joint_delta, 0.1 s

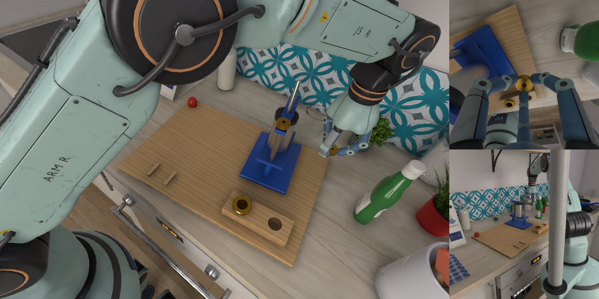R joints 30 35 67 3 72 101, 518 -302 186, 0 -1 -100, -67 -74 0, 25, tips 0 -20 145, 18 10 145, -18 9 146. Torso joints 300. Base. Camera 72 -299 590, 54 36 -77, 60 -80 5

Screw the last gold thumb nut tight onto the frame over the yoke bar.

R490507439495559364485t500508496i490494495m510494495 B500500500
